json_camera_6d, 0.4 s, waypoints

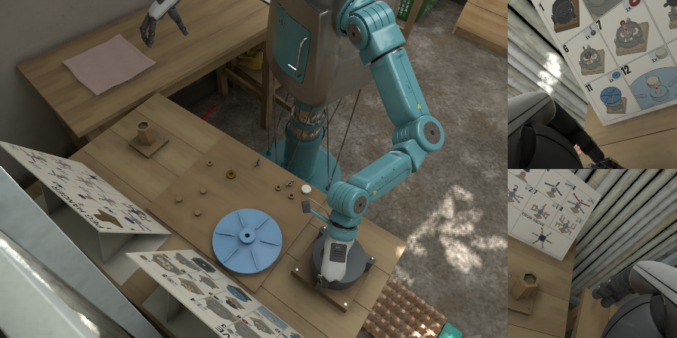R -266 -404 1104, -1 58 81, -88 38 -28, 96, tips 15 -12 123, 21 106 124, 4 106 125. L 172 265 874, -2 61 80, 13 -79 60, 2, tips 16 -35 124, 16 -59 125, 7 -45 62. Camera 973, 1 -58 -81
{"right": {"position": [-0.266, -0.404, 1.104], "rotation": [0.475, 0.716, -0.511, -0.880, 0.381, -0.284], "gripper": 0.096, "thumb": [0.015, -0.012, 0.123], "index": [0.021, 0.106, 0.124], "middle": [0.004, 0.106, 0.125]}, "left": {"position": [0.172, 0.265, 0.874], "rotation": [-0.992, -0.112, 0.065, 0.129, -0.788, 0.602], "gripper": 0.002, "thumb": [0.016, -0.035, 0.124], "index": [0.016, -0.059, 0.125], "middle": [0.007, -0.045, 0.062]}}

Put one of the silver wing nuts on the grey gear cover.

{"right": {"position": [-0.266, -0.404, 1.104], "rotation": [0.474, 0.717, -0.511, -0.881, 0.380, -0.283], "gripper": 0.096, "thumb": [0.015, -0.012, 0.123], "index": [0.021, 0.106, 0.124], "middle": [0.004, 0.106, 0.125]}, "left": {"position": [0.171, 0.262, 0.872], "rotation": [-1.000, -0.005, -0.017, -0.006, -0.797, 0.604], "gripper": 0.005, "thumb": [0.016, -0.033, 0.124], "index": [0.016, -0.061, 0.126], "middle": [0.007, -0.045, 0.062]}}
